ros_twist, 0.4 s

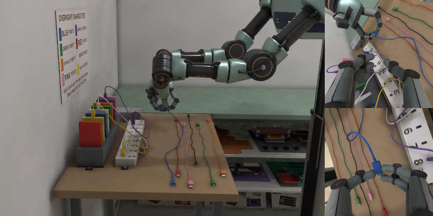R 578 -87 959, -4 37 -93, 94 -31 -16, 9, tips 0 -14 129, 12 13 131, -12 11 130. L 615 59 1038, 5 -72 -69, -58 54 -61, 20, tips 0 19 146, 12 -18 146, -12 -18 147. Base. Camera 643 1406 1398, -3 -96 -27, -100 3 1

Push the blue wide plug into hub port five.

right_twist: {linear: {x: 0.016, y: 0.142, z: 0.069}, angular: {x: 0.65, y: 0.09, z: -0.13}}
right_gripper: {position: 0.000}
right_thumb: {thumb_x: 0.000, thumb_y: 0.006, thumb_z: -0.003}
right_index: {index_x: 0.000, index_y: -0.006, index_z: -0.005}
right_middle: {middle_x: 0.000, middle_y: -0.007, middle_z: -0.001}
left_twist: {linear: {x: 0.034, y: -0.045, z: -0.006}, angular: {x: 0.00, y: 0.00, z: 0.00}}
left_gripper: {position: 0.020}
left_thumb: {thumb_x: 0.000, thumb_y: 0.000, thumb_z: 0.000}
left_index: {index_x: 0.000, index_y: 0.000, index_z: 0.000}
left_middle: {middle_x: 0.000, middle_y: 0.000, middle_z: 0.000}
cmd_vel: {linear: {x: 0.000, y: 0.000}, angular: {z: 0.000}}
